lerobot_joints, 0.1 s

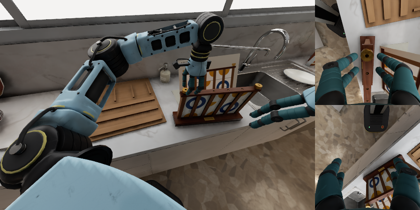R joints -36 136 67 111 -50 94 150, 380 -158 1253, 0 0 -100, 0 100 0, 112, tips 19 -66 131, 19 66 131, -19 66 131, -19 -66 131. L joints 101 28 -84 82 99 -103 -87, 512 110 1173, 0 0 -100, 80 60 -1, 41, tips 19 29 131, 19 -29 131, -19 -28 131, -19 28 131. Torso joints 782. Base. Head 32 49. Camera 121 40 1480, 56 35 -75, 52 -85 0
{"right_j1.pos": -36.3, "right_j2.pos": 135.8, "right_j3.pos": 67.0, "right_j4.pos": 110.6, "right_j5.pos": -50.1, "right_j6.pos": 93.7, "right_j7.pos": 149.8, "right_grip.pos": 100, "right_thumb_x.pos": 18.6, "right_thumb_y.pos": -65.9, "right_thumb_z.pos": 131.2, "right_index_x.pos": 18.6, "right_index_y.pos": 65.7, "right_index_z.pos": 131.2, "right_middle_x.pos": -18.6, "right_middle_y.pos": 65.7, "right_middle_z.pos": 131.2, "right_ring_x.pos": -18.6, "right_ring_y.pos": -65.7, "right_ring_z.pos": 131.2, "left_j1.pos": 101.4, "left_j2.pos": 28.1, "left_j3.pos": -83.7, "left_j4.pos": 82.4, "left_j5.pos": 98.8, "left_j6.pos": -102.6, "left_j7.pos": -87.0, "left_grip.pos": 37, "left_thumb_x.pos": 18.8, "left_thumb_y.pos": 28.6, "left_thumb_z.pos": 131.4, "left_index_x.pos": 18.6, "left_index_y.pos": -29.1, "left_index_z.pos": 130.9, "left_middle_x.pos": -18.6, "left_middle_y.pos": -28.2, "left_middle_z.pos": 130.8, "left_ring_x.pos": -18.6, "left_ring_y.pos": 27.9, "left_ring_z.pos": 130.9, "t1.pos": 782.3, "forward.pos": 0.0, "left.pos": 0.0, "turn_left.pos": 0.0, "pan.pos": 31.5, "tilt.pos": 48.7}

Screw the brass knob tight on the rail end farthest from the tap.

{"right_j1.pos": -36.3, "right_j2.pos": 135.8, "right_j3.pos": 67.0, "right_j4.pos": 110.6, "right_j5.pos": -50.1, "right_j6.pos": 93.7, "right_j7.pos": 149.8, "right_grip.pos": 100, "right_thumb_x.pos": 18.6, "right_thumb_y.pos": -65.8, "right_thumb_z.pos": 131.2, "right_index_x.pos": 18.6, "right_index_y.pos": 65.7, "right_index_z.pos": 131.2, "right_middle_x.pos": -18.6, "right_middle_y.pos": 65.7, "right_middle_z.pos": 131.2, "right_ring_x.pos": -18.6, "right_ring_y.pos": -65.7, "right_ring_z.pos": 131.2, "left_j1.pos": 101.7, "left_j2.pos": 28.9, "left_j3.pos": -84.5, "left_j4.pos": 81.3, "left_j5.pos": 98.8, "left_j6.pos": -102.2, "left_j7.pos": -51.0, "left_grip.pos": 37, "left_thumb_x.pos": 18.7, "left_thumb_y.pos": 28.5, "left_thumb_z.pos": 131.4, "left_index_x.pos": 18.6, "left_index_y.pos": -28.8, "left_index_z.pos": 130.9, "left_middle_x.pos": -18.6, "left_middle_y.pos": -28.1, "left_middle_z.pos": 131.0, "left_ring_x.pos": -18.6, "left_ring_y.pos": 27.8, "left_ring_z.pos": 130.9, "t1.pos": 782.3, "forward.pos": -0.1, "left.pos": 0.1, "turn_left.pos": 0.0, "pan.pos": 31.5, "tilt.pos": 48.7}
